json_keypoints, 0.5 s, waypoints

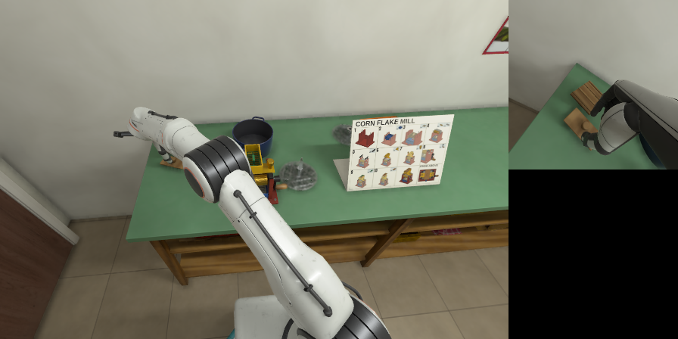R 769 435 60, 0 0 -100, 99 -10 0, 25, tips 21 34 176, 22 99 178, 9 62 105, -14 57 94, -31 55 85. Base. Head -5 48. Camera 21 152 766, 67 -6 -74, -9 -100 0
{"arm": {"points": [769.9, 435.8, 180.0, 746.9, 437.7, 60.1, 791.9, 433.1, 59.9], "thumb": [21.2, 33.7, 176.4], "index": [21.7, 98.9, 178.3], "middle": [8.9, 61.6, 105.1], "ring": [-13.9, 56.9, 94.0], "little": [-30.6, 55.3, 84.7]}, "base": [0.0, 0.0, 0.000], "head": [-0.087, 0.838]}

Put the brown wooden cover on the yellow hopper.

{"arm": {"points": [769.4, 435.8, 157.1, 753.7, 436.9, 37.1, 785.7, 433.6, 37.2], "thumb": [21.2, 43.9, 176.4], "index": [21.7, 87.6, 178.3], "middle": [9.3, 62.2, 105.2], "little": [-30.3, 55.4, 84.8]}}
